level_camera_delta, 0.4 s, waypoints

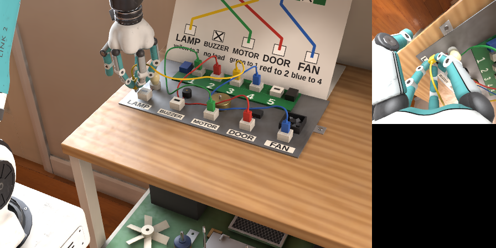R -143 711 1072, 0 100 -1, 88 -1 -47, 55, tips 0 -73 147, 14 -5 151, 10 13 147, -10 13 147, -14 -5 151. Base. Camera 1583, -3 62 78, 100 4 0

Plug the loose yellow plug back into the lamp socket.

R507498495500500500499t500500500i496500498m500500500r500500500l504500498 B500500500
